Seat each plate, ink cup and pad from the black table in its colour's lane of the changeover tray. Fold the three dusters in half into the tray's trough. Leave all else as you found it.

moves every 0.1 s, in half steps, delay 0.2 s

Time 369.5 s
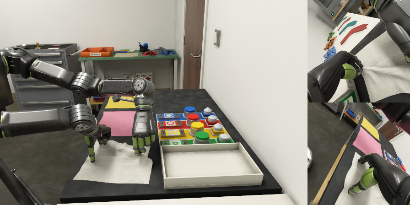C522 R445616424503600503511497599090t515493624i524598626m506599625r490540566l479539559e376559371 L488608412507600497507503600000t518453623i524440625m506458623r489457556l478459551e425567472

Rt500506500i500496500m500495500
Rt500508501i500495500m500495500
Rt500504501m500495500
Ri500495500m500495500
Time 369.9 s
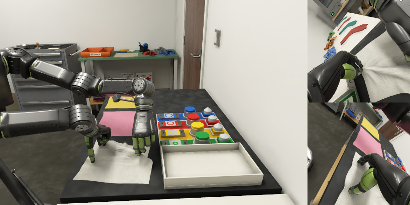C522 R445616424503600503511497599083t515494624i524592625m506592625r490540566l479539559e375559371 L488608412507600497507503600000t518453623i524440625m506458623r489457556l478459551e425567472

Ri500495500m500495500
Ri500495500m500495500
R496502501i500495500m500495500
Ri500495500m500495500
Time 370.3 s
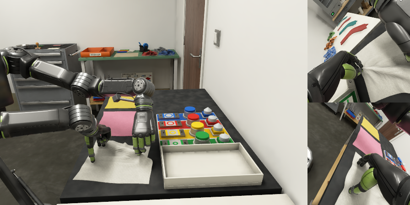C522 R445616424503600503511497599078t515493624i523586625m506586625r490540566l479539559e375559371 L488608412507600497507503600000t518453623i524440625m506458623r489457556l478459551e425567472

Ri500495500m500495500
Ri500495500m500495500
Ri500495500m500495500
Ri500495500m500495500
